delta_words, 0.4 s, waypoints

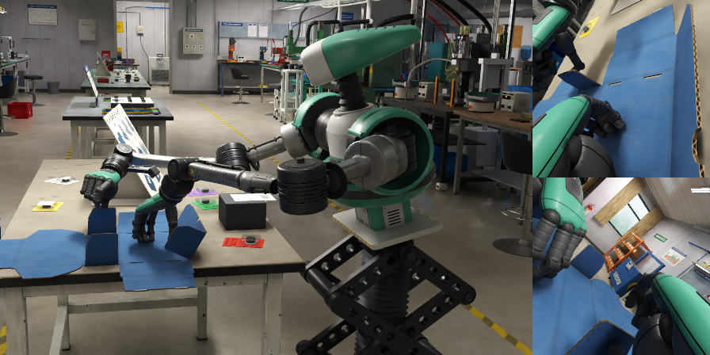R -404 431 1568, -18 82 -54, 4 -54 -84, 30, tips 16 16 107, 16 78 107, 6 44 74, -10 40 66, -21 39 60. L -243 478 1511, -1 100 0, 75 1 -66, 63, tips 14 -6 123, 21 -83 125, 4 -84 125, -13 -86 122, -27 -88 109. Base. Camera 494, 1 20 98, 100 -3 0

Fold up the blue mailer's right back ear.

R right 6 down 30 near 44 tipaway 10 cw 1 tipleft 3 close 2t500501499i500499500m500500500r500500500l500500500 L right 1 down 22 near 2 tipright 1 close 2t501497500i500498500m500499501r500500500l500499500 B500500500
